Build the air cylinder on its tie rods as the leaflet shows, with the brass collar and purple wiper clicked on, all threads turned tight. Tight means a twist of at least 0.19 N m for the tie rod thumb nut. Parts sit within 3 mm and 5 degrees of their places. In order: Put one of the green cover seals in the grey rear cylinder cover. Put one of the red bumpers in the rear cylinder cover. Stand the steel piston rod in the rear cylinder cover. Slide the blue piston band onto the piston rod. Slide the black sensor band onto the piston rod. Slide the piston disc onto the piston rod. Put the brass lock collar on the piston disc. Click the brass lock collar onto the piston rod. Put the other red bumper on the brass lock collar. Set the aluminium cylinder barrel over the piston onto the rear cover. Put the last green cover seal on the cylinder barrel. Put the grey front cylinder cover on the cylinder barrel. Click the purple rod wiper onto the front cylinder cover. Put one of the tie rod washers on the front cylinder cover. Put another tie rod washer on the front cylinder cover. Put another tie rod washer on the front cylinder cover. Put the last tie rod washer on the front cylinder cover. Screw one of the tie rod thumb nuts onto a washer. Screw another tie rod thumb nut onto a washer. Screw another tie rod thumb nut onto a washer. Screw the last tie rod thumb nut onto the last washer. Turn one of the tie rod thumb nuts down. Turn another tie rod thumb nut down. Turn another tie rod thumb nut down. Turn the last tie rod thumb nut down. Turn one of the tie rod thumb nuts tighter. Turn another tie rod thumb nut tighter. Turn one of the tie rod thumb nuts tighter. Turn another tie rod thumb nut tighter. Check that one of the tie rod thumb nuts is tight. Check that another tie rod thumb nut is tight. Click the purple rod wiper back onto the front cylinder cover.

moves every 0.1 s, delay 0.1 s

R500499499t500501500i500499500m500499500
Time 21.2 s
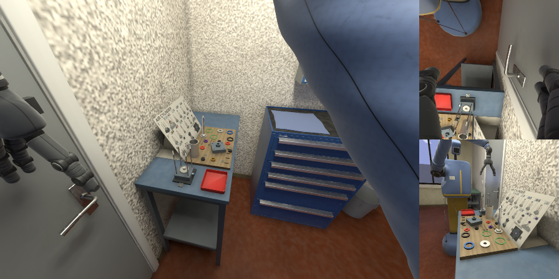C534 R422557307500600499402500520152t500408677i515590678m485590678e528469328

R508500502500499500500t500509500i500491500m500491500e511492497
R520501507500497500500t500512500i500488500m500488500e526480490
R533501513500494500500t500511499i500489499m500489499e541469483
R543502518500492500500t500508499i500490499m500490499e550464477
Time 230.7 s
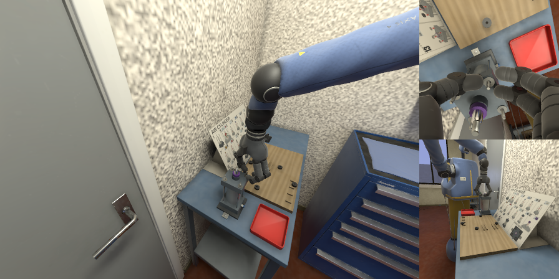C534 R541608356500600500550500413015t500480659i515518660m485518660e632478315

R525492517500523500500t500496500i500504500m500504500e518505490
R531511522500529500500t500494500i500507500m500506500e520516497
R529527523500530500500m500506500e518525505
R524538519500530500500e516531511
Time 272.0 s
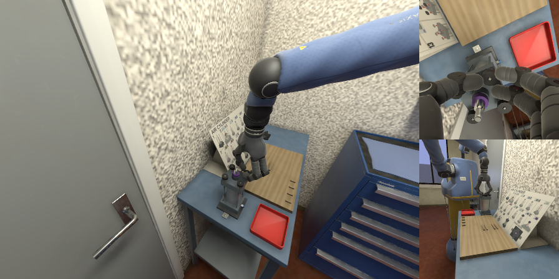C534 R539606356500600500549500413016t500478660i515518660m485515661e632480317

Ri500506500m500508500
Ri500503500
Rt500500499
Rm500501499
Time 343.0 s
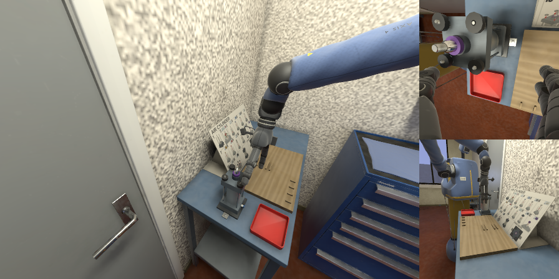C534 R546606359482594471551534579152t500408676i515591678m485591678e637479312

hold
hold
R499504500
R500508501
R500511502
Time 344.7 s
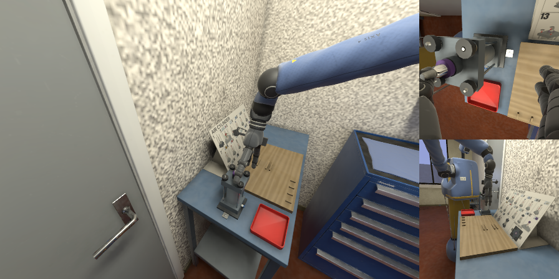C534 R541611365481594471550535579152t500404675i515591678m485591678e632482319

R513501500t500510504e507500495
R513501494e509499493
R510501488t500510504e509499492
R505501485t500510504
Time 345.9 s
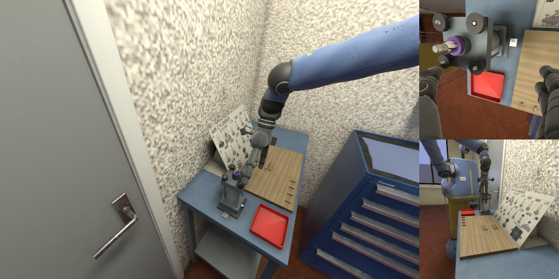C534 R546606359482594471551534579152t500411678i515591678m485591678e637479312

Rt500498499
R499493502
R500484508
R500478520
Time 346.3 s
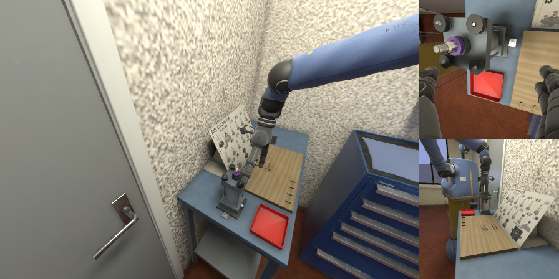C534 R546605360482594471550534579152t500408676i515591678m485591678e636478312

R497479533
R493489541e473496518
R489504542e470504525
R488515532e477511525
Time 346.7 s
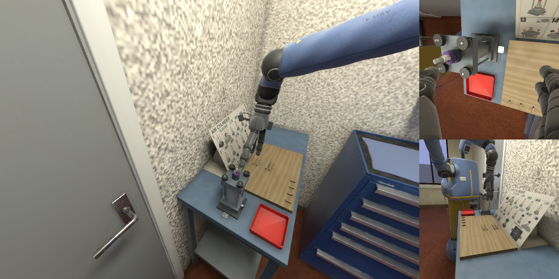C534 R544599377482594471550534579152t500408676i515591678m485591678e626475318

R490521514e489515519
R494516502e499512510
Re502507504
R499500498
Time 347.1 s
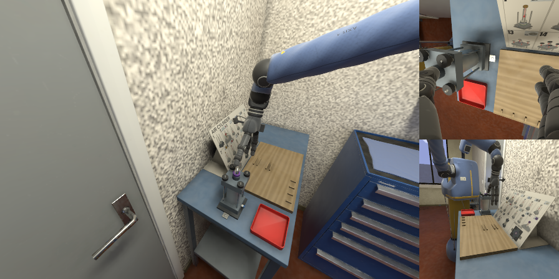C534 R542606380482594471550534579152t500408676i515591678m485591678e623479322

hold
hold
hold
R499503501
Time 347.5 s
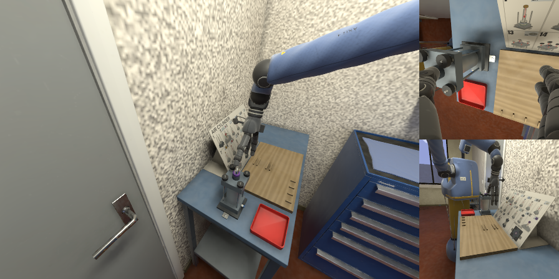C534 R541606380482594471551534579152t500408676i515591678m485591678e623479322

R498507501
R498509502
R497508501
R494505497
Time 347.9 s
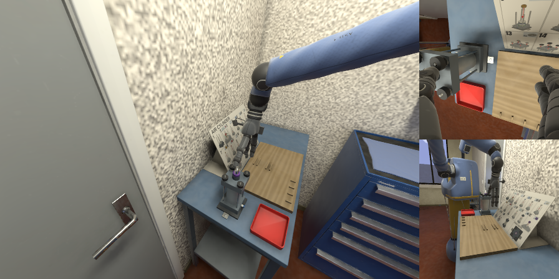C534 R541609381482594471550534579152t500406676i515591678m485591678e623481324

R490503494
R486502495t500504502
R485501499t500505502
R486501504t500506503
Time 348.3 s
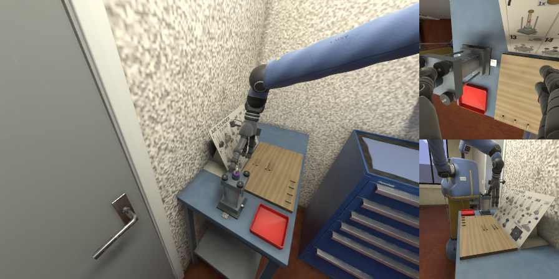C534 R537610380481593470550536579152t500405675i515591678m485591678e621482326

R488501508
R493501512t500507503
R499501514
R506500512t500508504
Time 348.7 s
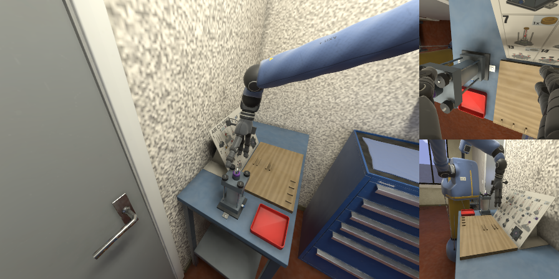C534 R534610384481594470550535579152t500405675i515591678m485591678e618483328

R511500509t500508504
R514500503t500509504
R514501498
R512501492
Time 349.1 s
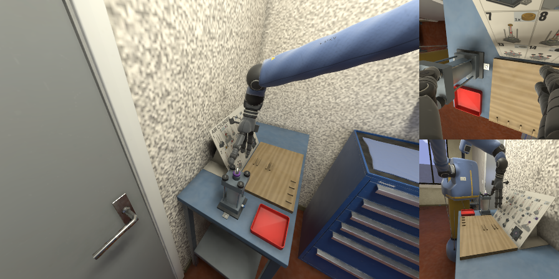C534 R540610387481594470551535578152t500410678i515591678m485591678e619483327

R509501487
R503501483t500503501
R497502482t500501500
R490503484t500498499
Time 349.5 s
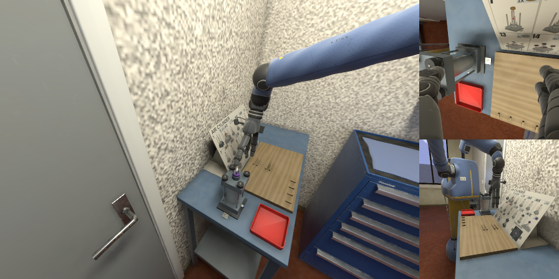C534 R542609383480593469551537578152t500415680i515591678m485591678e623483325

R485504488t500495498
R482504493t500493497
R481505498t500495498
R485503504
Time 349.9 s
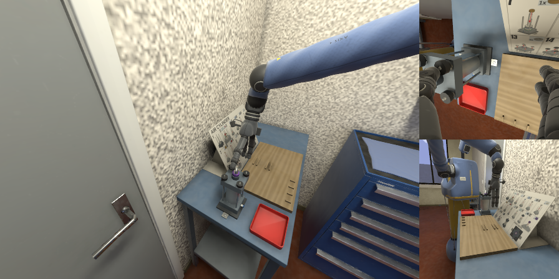C534 R538610380480593469549536579152t500407676i515591678m485591678e622483326

R489501508
R495500512t500504502
R500500513t500505502
R505500512t500506503
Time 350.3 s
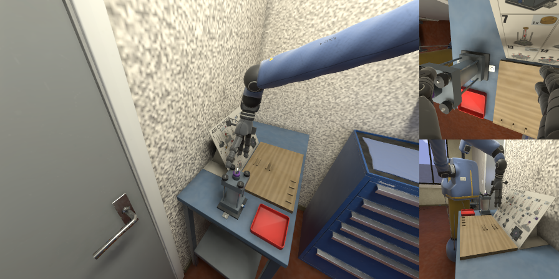C534 R535610384482594470550535579152t500403674i515591678m485591678e618483328

R509500509t500508503
R513500503t500508504
R515500498t500509504
R513500492
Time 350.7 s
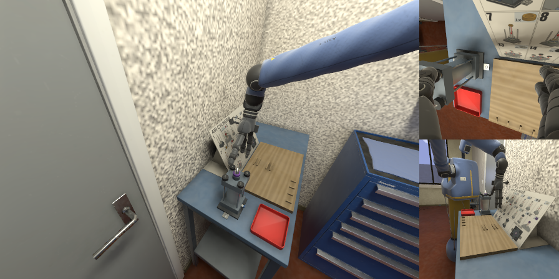C534 R539610387481594470551535579152t500406676i515591678m485591678e618483328

R509501488t500507503
R503501485
R497502483e504497496
R490503485t500501500e500498499
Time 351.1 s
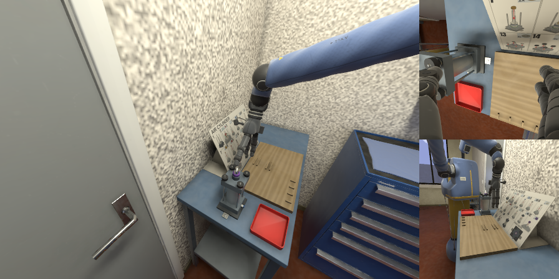C534 R542610383480593470551536578152t500413679i515591678m485591678e622483325

R485503488t500498499e497500502
R481504493t500496498e494502504
R480504498t500497499e491502506
R484503505e490502507
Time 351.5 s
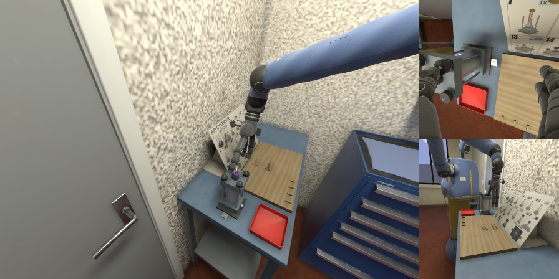C534 R537610380481593469549536579152t500407676i515591678m485591678e621482326

R489502509e490502507
R495501512e492502506
R500500512e493502505
R506500512t500507503e497501503
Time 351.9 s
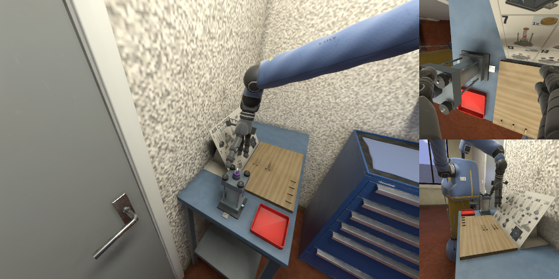C534 R535610385481594470550535579152t500404675i515591678m485591678e617483329

R510500509
R513500503t500507504
R514500498t500507503
R513500492t500507503
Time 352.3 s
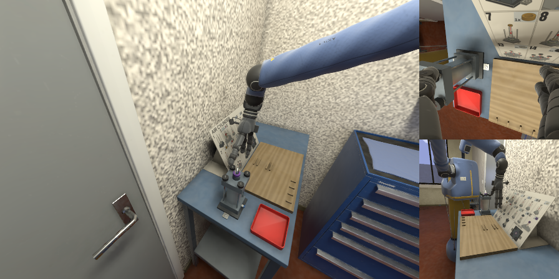C534 R539611387481594470551535578152t500407677i515591678m485591678e618483328

R509501487
R503502483t500502501
R497503482
R490503484t500497499
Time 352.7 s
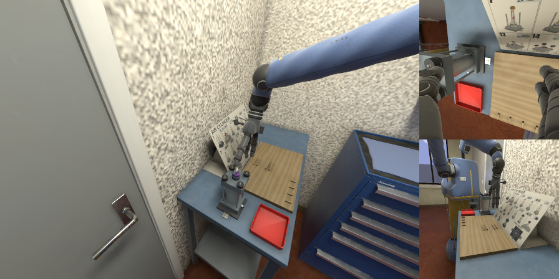C534 R542610383480593469551537578152t500414679i515591678m485591678e623483325

R485503488t500496498
R481504493t500494497
R480504498t500496498
R484502505
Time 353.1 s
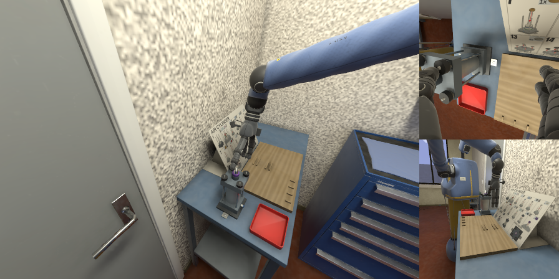C534 R537610380481593469549536579152t500406675i515591678m485591678e622483326

R489501509
R495500512t500504502
R500500512t500505503
R506500511t500506503
